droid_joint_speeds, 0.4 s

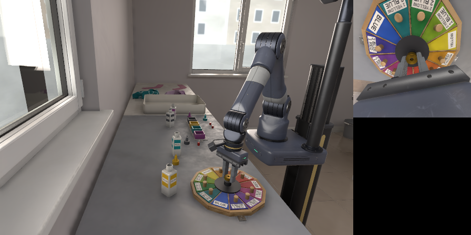R joints -44 45 89 0 46 15, 393 317 58, 0 1 -100, 48 -88 0, 27. Torso joints 501. Base. Camera 678 1009 531, -11 -94 -32, -99 10 3

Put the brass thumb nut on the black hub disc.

[0.01, 0.01, -0.01, 0.02, 0.01, 2.18, 1.00, 0.000, 0.000, 0.000, 0.000]
